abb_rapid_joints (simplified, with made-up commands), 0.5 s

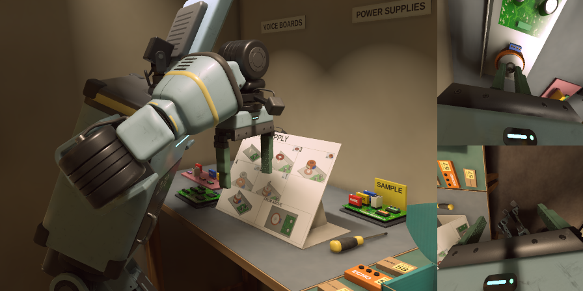R joints 145 72 -84 116 -65 116 -95, 368 -370 298, 0 0 -100, -57 -82 0, 110. L joints 132 98 -108 97 -92 88 134, 358 614 67, 1 0 -100, -73 -69 0, 20. Torso joints 415. Base. Camera 444 -1173 518, -15 97 -20, 99 15 -5
T_ROB_R: MoveAbsJ [144.9,72.4,-84.3,116.2,-65.3,115.6,-95.2], v10, fine, tool0;
T_ROB_R: g_MoveTo 110.0;
T_ROB_L: MoveAbsJ [132.0,97.5,-108.0,97.4,-92.2,88.0,133.6], v10, fine, tool0;
T_ROB_L: g_MoveTo 19.5;
Set_torso [415.2];
Set_base [0.0,0.0,0.0];

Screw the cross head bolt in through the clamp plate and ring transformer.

T_ROB_R: MoveAbsJ [145.0,72.4,-84.3,116.2,-65.3,115.6,-95.3], v10, fine, tool0;
T_ROB_L: MoveAbsJ [131.6,97.4,-107.7,97.5,-92.2,88.0,136.4], v10, fine, tool0;
T_ROB_L: g_MoveTo 1.2;
